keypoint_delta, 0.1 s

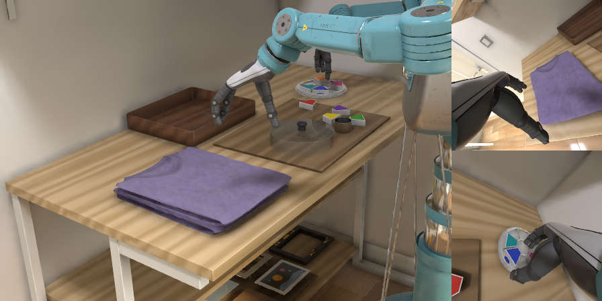R 298 607 1983, -1 100 1, -18 -1 98, 64, tips 15 7 125, 22 86 125, 4 86 125. L 27 464 1201, 0 100 0, 94 0 -33, 96, tips 15 12 123, 21 -106 124, 4 -106 125. Base. Camera 698, -1 40 91, 100 4 0

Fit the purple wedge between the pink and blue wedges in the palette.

R504496471529499504472500493t500499500i500500500m500500500 L500500500 B500500500
